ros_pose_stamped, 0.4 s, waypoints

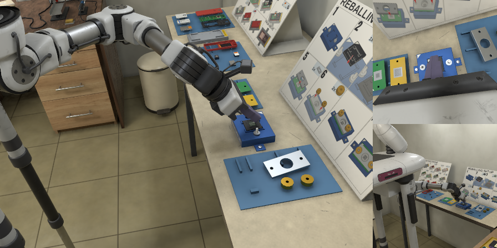R 762 -121 52, 66 -9 -74, -12 -99 1, 0. Base. Camera 459 -745 574, 16 77 -61, 96 -27 -9
pose: {position: {x: 0.7619, y: -0.1209, z: 0.0519}, orientation: {x: 0.932, y: -0.056, z: 0.358, w: 0.026}}
gripper: {position: 0.0000}
base: {forward: 0.0000, left: 0.0000, turn_left: 0.000}

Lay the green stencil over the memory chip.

pose: {position: {x: 0.7618, y: -0.1209, z: 0.0641}, orientation: {x: 0.931, y: -0.056, z: 0.359, w: 0.024}}
gripper: {position: 0.0380}
base: {forward: 0.0001, left: 0.0000, turn_left: 0.000}
